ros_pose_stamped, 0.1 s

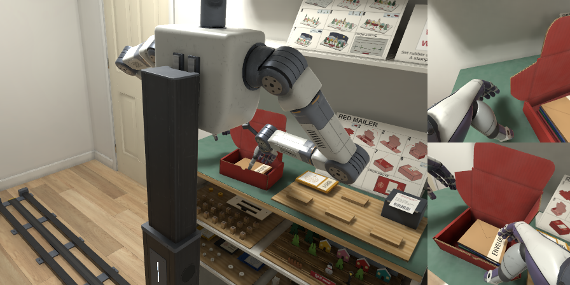R 391 35 961, -4 37 -93, 99 12 0, 84, tips 15 -3 124, 21 96 125, 4 96 125, -13 97 121, -28 97 106. L 474 299 985, 6 -49 -87, -99 -12 0, 83, tips 15 2 124, 21 -96 126, 4 -96 125, -13 -97 122, -27 -94 107. Base. Camera -679 -656 1590, 69 60 -40, 67 -74 4
right_pose: {position: {x: 0.3912, y: 0.0346, z: 0.9609}, orientation: {x: -0.651, y: -0.735, z: -0.128, w: 0.141}}
right_gripper: {position: 0.0838}
right_thumb: {thumb_x: 0.0153, thumb_y: -0.0027, thumb_z: 0.1240}
right_index: {index_x: 0.0209, index_y: 0.0959, index_z: 0.1254}
right_middle: {middle_x: 0.0040, middle_y: 0.0962, middle_z: 0.1252}
right_ring: {ring_x: -0.0128, ring_y: 0.0967, ring_z: 0.1214}
right_little: {little_x: -0.0276, little_y: 0.0972, little_z: 0.1060}
left_pose: {position: {x: 0.4744, y: 0.2992, z: 0.9850}, orientation: {x: 0.724, y: -0.640, z: 0.192, w: 0.169}}
left_gripper: {position: 0.0831}
left_thumb: {thumb_x: 0.0151, thumb_y: 0.0022, thumb_z: 0.1244}
left_index: {index_x: 0.0210, index_y: -0.0960, index_z: 0.1255}
left_middle: {middle_x: 0.0036, middle_y: -0.0957, middle_z: 0.1252}
left_ring: {ring_x: -0.0128, ring_y: -0.0969, ring_z: 0.1216}
left_little: {little_x: -0.0275, little_y: -0.0936, little_z: 0.1071}
base: {forward: 0.0000, left: 0.0000, turn_left: 0.000}

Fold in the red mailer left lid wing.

right_pose: {position: {x: 0.3904, y: 0.0339, z: 0.9611}, orientation: {x: -0.651, y: -0.735, z: -0.128, w: 0.141}}
right_gripper: {position: 0.0841}
right_thumb: {thumb_x: 0.0154, thumb_y: -0.0027, thumb_z: 0.1240}
right_index: {index_x: 0.0208, index_y: 0.0961, index_z: 0.1253}
right_middle: {middle_x: 0.0037, middle_y: 0.0961, middle_z: 0.1253}
right_ring: {ring_x: -0.0129, ring_y: 0.0974, ring_z: 0.1213}
right_little: {little_x: -0.0278, little_y: 0.0982, little_z: 0.1059}
left_pose: {position: {x: 0.4722, y: 0.2988, z: 0.9847}, orientation: {x: 0.724, y: -0.640, z: 0.192, w: 0.169}}
left_thumb: {thumb_x: 0.0150, thumb_y: 0.0022, thumb_z: 0.1247}
left_index: {index_x: 0.0210, index_y: -0.0961, index_z: 0.1255}
left_middle: {middle_x: 0.0036, middle_y: -0.0956, middle_z: 0.1252}
left_ring: {ring_x: -0.0135, ring_y: -0.0963, ring_z: 0.1219}
left_little: {little_x: -0.0274, little_y: -0.0938, little_z: 0.1070}
